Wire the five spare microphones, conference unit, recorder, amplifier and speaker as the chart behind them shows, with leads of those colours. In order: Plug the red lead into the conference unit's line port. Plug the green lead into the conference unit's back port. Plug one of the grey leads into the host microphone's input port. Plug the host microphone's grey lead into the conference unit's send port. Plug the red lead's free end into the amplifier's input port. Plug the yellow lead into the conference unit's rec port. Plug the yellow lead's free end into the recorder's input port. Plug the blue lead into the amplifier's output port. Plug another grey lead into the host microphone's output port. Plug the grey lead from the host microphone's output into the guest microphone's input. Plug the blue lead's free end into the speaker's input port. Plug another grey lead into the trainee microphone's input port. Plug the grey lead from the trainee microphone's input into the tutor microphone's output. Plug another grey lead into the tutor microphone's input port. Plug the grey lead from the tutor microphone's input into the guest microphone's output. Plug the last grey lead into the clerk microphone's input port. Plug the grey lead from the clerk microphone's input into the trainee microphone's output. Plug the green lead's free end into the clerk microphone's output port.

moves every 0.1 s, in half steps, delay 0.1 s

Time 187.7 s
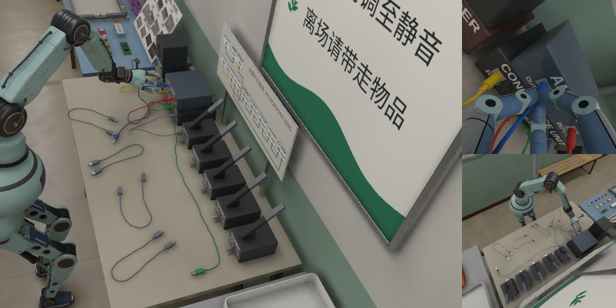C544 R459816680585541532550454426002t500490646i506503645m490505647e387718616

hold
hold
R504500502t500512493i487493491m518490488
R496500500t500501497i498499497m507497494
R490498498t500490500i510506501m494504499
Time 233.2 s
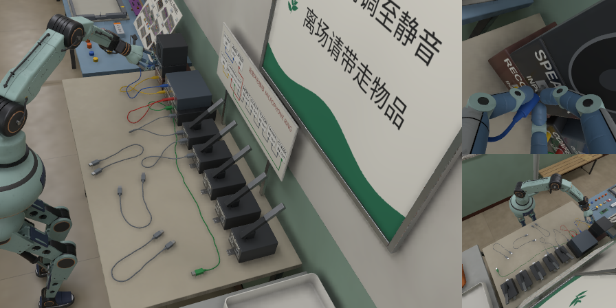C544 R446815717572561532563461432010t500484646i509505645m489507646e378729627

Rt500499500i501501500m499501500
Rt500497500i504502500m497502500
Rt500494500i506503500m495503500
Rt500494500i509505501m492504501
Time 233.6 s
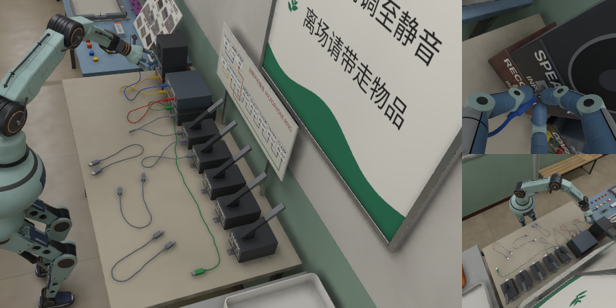C544 R446815717572561533563461432015t500481646i511506644m487508646e378729627

Ri508505502
Rt500498500i506504502
R498504500500500498500i504502501
R490514498504504488500m499501500
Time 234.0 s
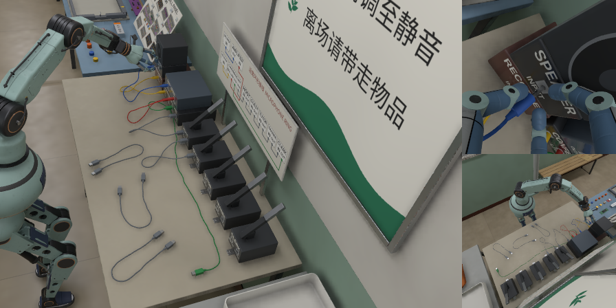C544 R446815717572561533563461432028t500477646i519511646m481511647e378729627

R482522494508506476500
R470520492510506472500
R464512490510506472500
R476504492508504482500
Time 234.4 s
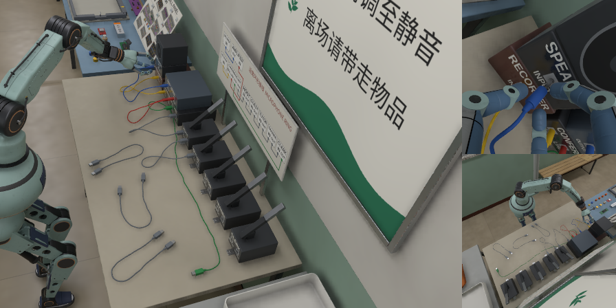C544 R441818716583546533553456428030t500477646i520511646m480512647e375732630

hold
hold
hold
R496500504t500504500i496498500m503498500
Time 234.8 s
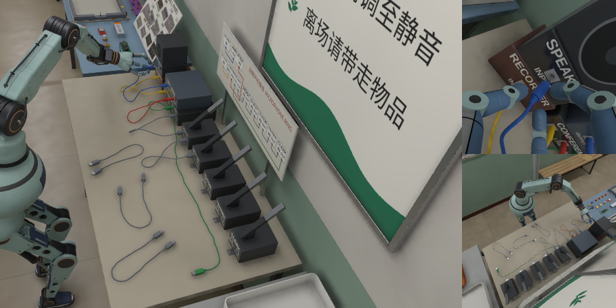C544 R439818715585540533550455426030t500477646i520511646m480512647e372733632

R492500506t500503499i496498499m504497498
R494500506t500504500i497498500m504498500
Rt500504500i496498500m504498500
hold
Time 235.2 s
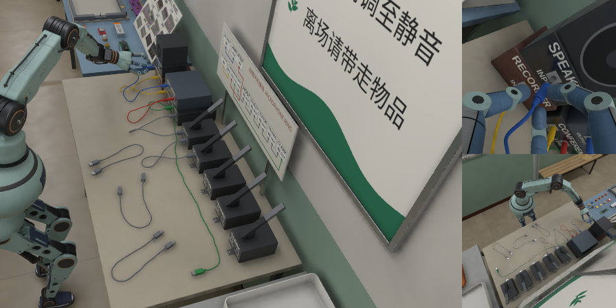C544 R438818716585540533550455426022t500481646i517509646m484510646e372734632

Rt500504500i496498500m503498500
Rt500504500i496498500m504497500
Rt500504500i496498500
Rt500504500i496498500m504498500
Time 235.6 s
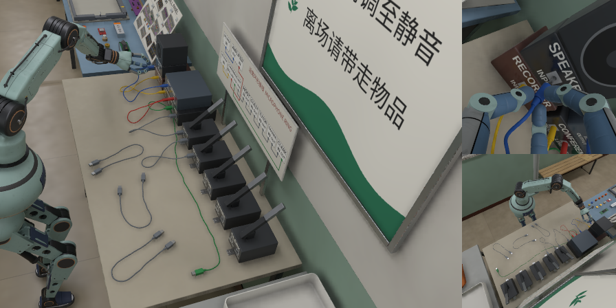C544 R438818716585540533550455426012t500486646i512507646m488507647e372734632

Rt500504500i496498500m504498500
Rt500504500i496498500m500501500
Rt500499500i496498500m499500500
Ri496497500
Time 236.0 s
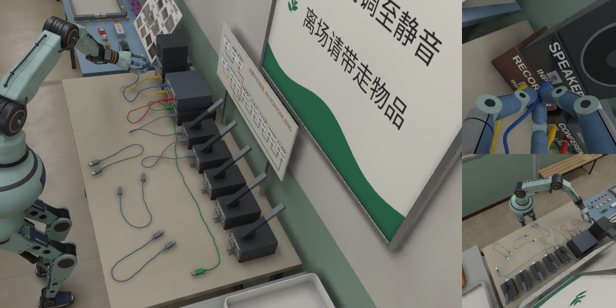C544 R438818716585541533550455426007t500489647i508505647m489507647e372734632

Ri496497500
Rt500505498i496498497m506497497
Rt500507498i494497496m508496496
Rm508496496
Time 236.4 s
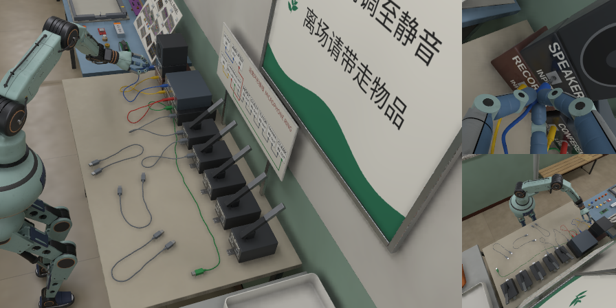C544 R438818716585540533550455426003t500490646i505503646m490506646e372734632

hold
R506498498t500504498i496497497
R512496498
R518496502
